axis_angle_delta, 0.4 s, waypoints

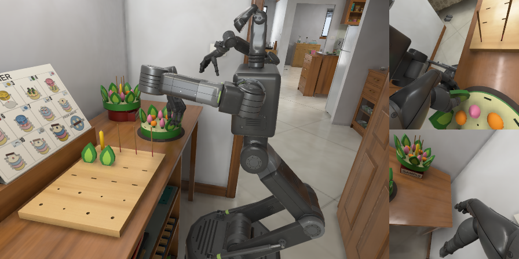R 283 -413 273, 0 0 -100, 93 -37 0, 96, tips 15 -12 123, 21 106 124, 4 106 125, -13 107 122, -28 104 102. L 375 -5 97, 20 -15 -97, 76 -60 25, 12, tips 14 -34 125, 24 -60 126, 7 -61 125, -10 -43 56, -22 -42 51. Base. Camera 25 1026 536, 20 -89 -40, -97 -24 5

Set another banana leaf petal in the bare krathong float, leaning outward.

right position: 0.0 0.0 0.0; rotation: -0.19 0.05 0.98 0.5
left position: 0.3 2.3 4.2; rotation: 0.02 0.01 1.00 5.0; gripper: 1.9; thumb: 0.1 0.5 0.0; index: 0.0 -0.4 0.0; middle: 0.0 -0.2 0.0; ring: 0.0 0.2 0.5; little: 0.1 0.3 0.8
base: 0.0 0.0 0.0
